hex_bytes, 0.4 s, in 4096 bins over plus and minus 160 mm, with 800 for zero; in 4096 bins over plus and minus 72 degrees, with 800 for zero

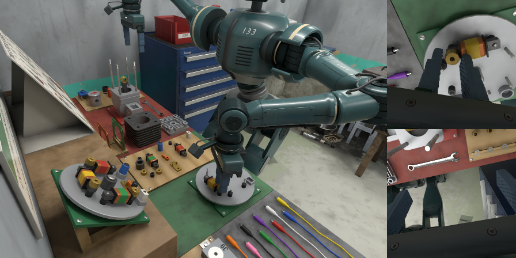R -227 265 1013, 0 100 0, -62 0 79, 110. L 99 465 461, 0 100 0, -18 0 98, 24. Base. Camera 525, 3 54 84, 100 -5 0

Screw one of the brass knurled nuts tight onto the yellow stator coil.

8008008008008008000007FB8057FC8038052EDB54800800800
